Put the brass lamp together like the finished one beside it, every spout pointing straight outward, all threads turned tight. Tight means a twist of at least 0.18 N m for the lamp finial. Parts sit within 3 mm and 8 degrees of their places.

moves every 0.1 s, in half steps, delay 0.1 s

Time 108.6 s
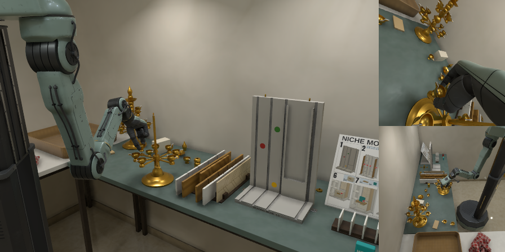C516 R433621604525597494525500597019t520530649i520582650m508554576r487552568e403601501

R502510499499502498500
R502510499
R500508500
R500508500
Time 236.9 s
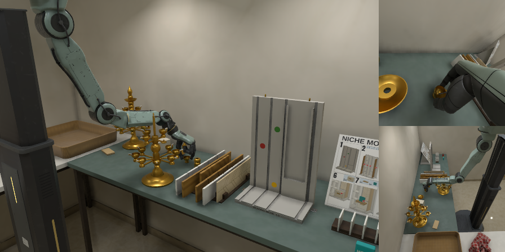C516 R489652640500600500600500495019t520529649i520582650m508552582r487549573e397572581

R500424487497498500500
R502406470494494499500t500510498m500500497r500501497
R503400452493492501500
R503402436494490502500m500501497r500501497
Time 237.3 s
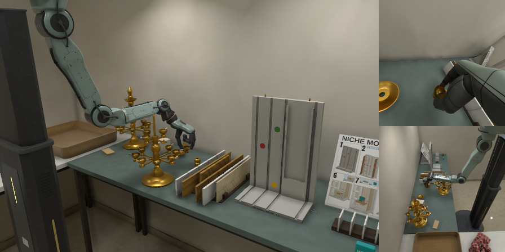C516 R489634635500600498600499498019t520529649i520582650m508553578r487550570e394574577

R501408428496488501500
R500412419496488501500
R498418413496488501500
R492422409498488501500
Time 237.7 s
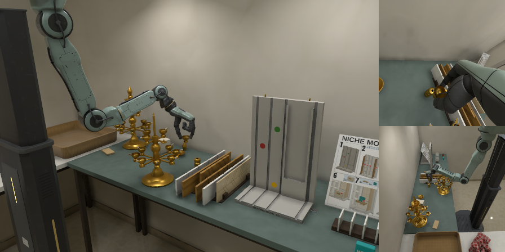C516 R489614619501600495600500507020t520529649i520582650m508553576r487551568e390576569

R487426406501488502500
R482432402502488503500
R473438401502486503500
R457450404504482502500
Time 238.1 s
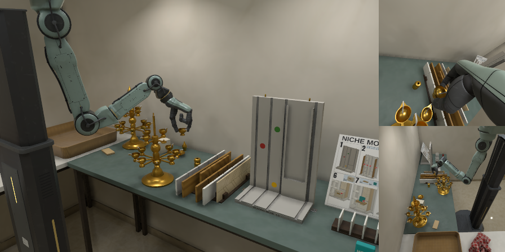C516 R485598598500600497599500517020t520529649i520582650m508553576r487551568e385578562

R444464412504482502500
R432486436502482503500
R429506462502484503500
R446518484500488503500
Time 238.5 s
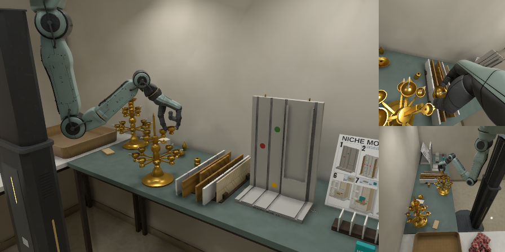C516 R472592582500600501595500530020t520529649i520582650m508553576r487551568e374579556

R466518499498492501500
R484512502498496501500
hold
hold
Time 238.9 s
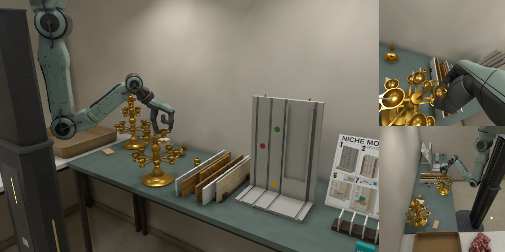C516 R465595582499600500594501535020t520529649i520582650m508553576r487551568e365579555

hold
hold
R499504498
R499508498
R497510500502502499500
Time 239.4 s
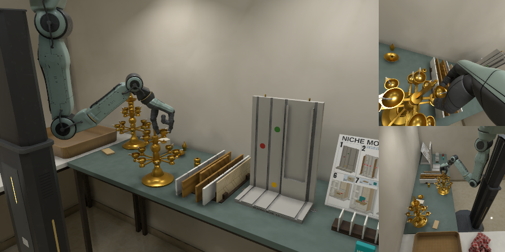C516 R465595581499600500594501535020t520529649i520582650m508553576r487551568e365579555

R497510500500502497500
R499510498
R500512500
R500512500
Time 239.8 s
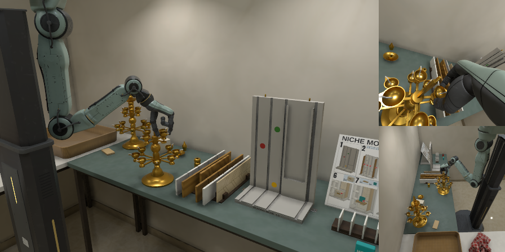C516 R465597581500600500594500534020t520529649i520582650m508553576r487551568e362579554

R500510500
R500510500
R500508500
R500504500
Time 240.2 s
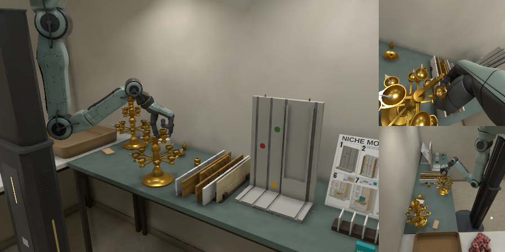C516 R465600581500600500594500534020t520529649i520582650m508553576r487551568e361579554

hold
hold
R501502502500498500500
R501502502500496500500t500508498i501491498r500501500
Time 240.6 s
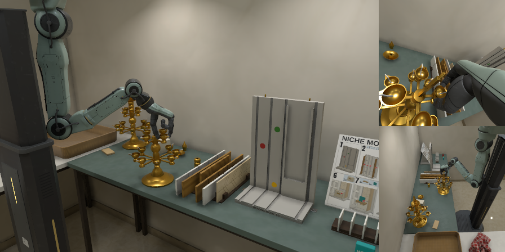C516 R465600581500600500594500534020t520529649i520582650m508553576r487551568e361579554

R501502502500496500500t500503500i500497500
R501500502t500499500i500501500r500499500
Rr500499500
R500500500t500499500i500501500
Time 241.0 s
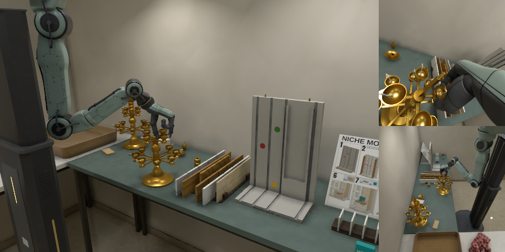C516 R465600582500600500593500536021t519528649i520582651m508553576r487551568e362579554

Ri500501500
Rt500497500i499503500
Rt500494500i499507500m500499504r500499503
Rt500494500m500498508r500499506
Rt500497500i500504499m500499510r500497508
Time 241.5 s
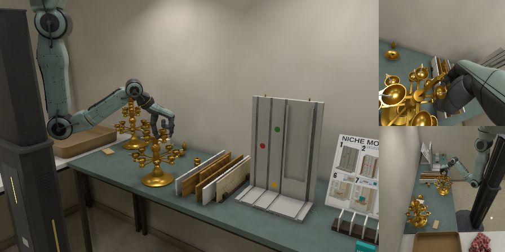C516 R465600582500600500593500536026t519525649i519586651m508553576r487550568e361579554

Rr500499507
Rt500501500m499501506r500500506
hold
R500496500t500499500i500502500
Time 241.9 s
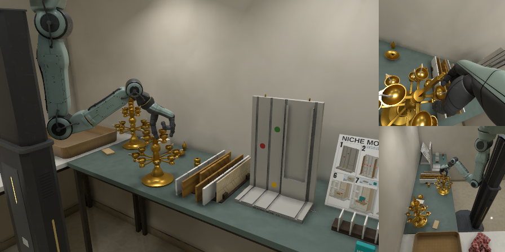C516 R465600582500600500593500536030t519521649i519590650m508552586r487548577e361579554

R502484496t500498500r500500501
R502470493m500500501
R504458492
R509452493497500500500t500502500i500499500
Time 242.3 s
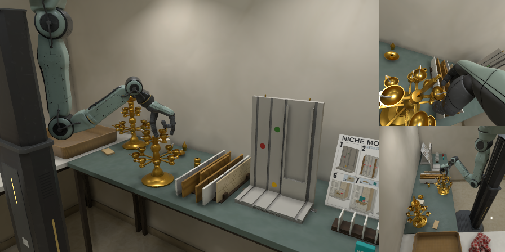C516 R466597581500600500593500536033t519520649i519592650m508552589r487549579e363579555

R527446505490498497500t500504500i500498500
R543450519483496495500t501508499i501494499m500500498r500500498
R567466544474494490500t500501500i500500501m500500501r500500501
R584490564466494486500i500499500m500500501r500500501
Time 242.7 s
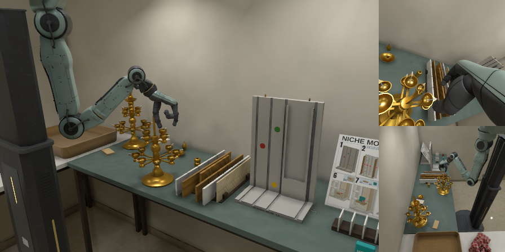C516 R473585582504600491592500538026t520525648i520589649m508552588r487549578e380578558

R582520578464492483500
R576544583462492481500i500499500
R562560581461492480500t500499500
R550568580463492478500
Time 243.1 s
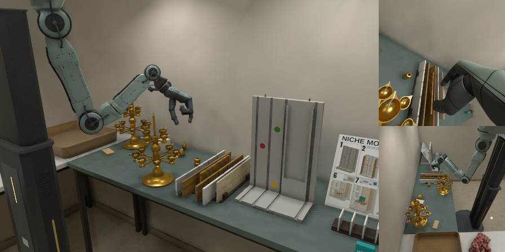C516 R490589596514593467591501542028t519523649i520590650m508552590r487549580e389577565

R540570573464492477500
R531572565464492477500
R520572558465490479500
R510574548470490481500
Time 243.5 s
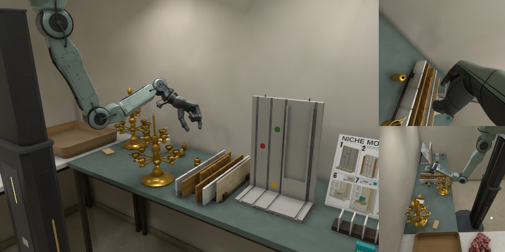C516 R500602610529577443589501546029t519523649i520590650m508552590r487549580e393575574

R506578536474492483500
R501586524479494486500
R501590517484496490500
R499594508489496493500
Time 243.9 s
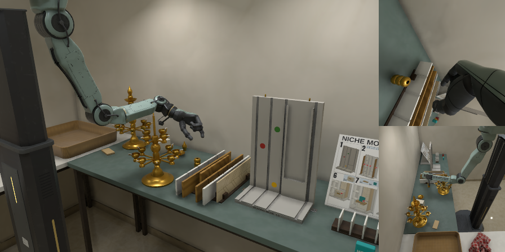C516 R503618619540559430587500550029t519523649i520590650m508552590r487549580e394573581

R498586504495496497500
R496566501499498498500
R497542500
R499520498
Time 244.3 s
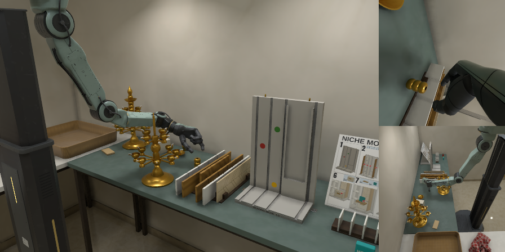C516 R502636620544553427586500551029t519523649i520590650m508552590r487549580e398570586

hold
hold
R500512500
R500524500
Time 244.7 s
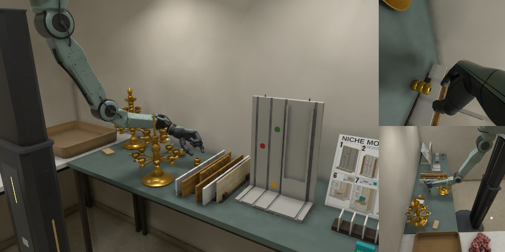C516 R502638620544553427586500551029t519523649i520590650m508552590r487549580e398570586

R500532500
R500538500t500502500i499498500
R500534500t500505499i500495499m500500499r500500499
R500526500t500502500i500498500m500501500r500499500
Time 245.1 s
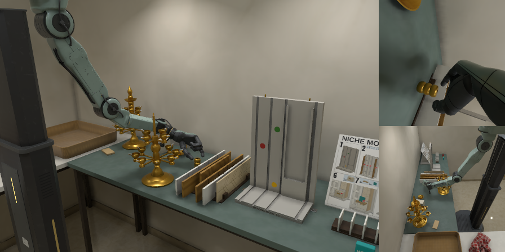C516 R502644620544553427586500551029t519523649i520590650m508552590r487549580e401568590

R500514500t500504500i500496500
R500508500t500506500i500494500m500500501
R500502500t500509500i501490500
Rt500511500i501489500r500501500
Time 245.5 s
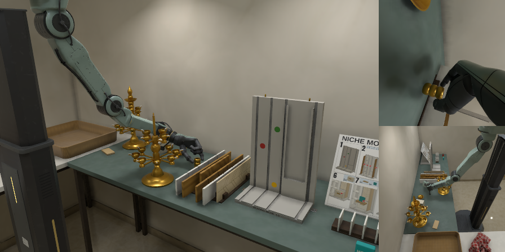C516 R502648620544553427586500551022t519528649i520585650m508553589r487548580e404566592

Rt500501500i500498500
R500500500t501508497i501491497m500500497r500501498
Rt502517495i503483494m500499496r500500496
Rt502522493i503480493
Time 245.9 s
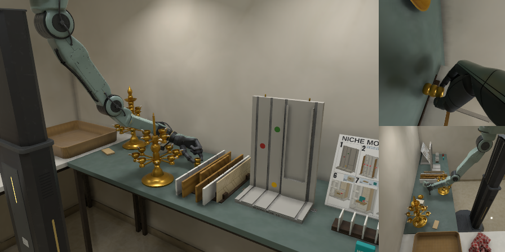C516 R502648620544553427586500551016t519531649i520581650m508552589r487549580e404566592

Rt502521494i503481494m500500496r500500496
Rt502523494i503480494m500500496r500500497
R500496500t502522494i503479494m500500496r500500497
R500484500m500500496r500500497
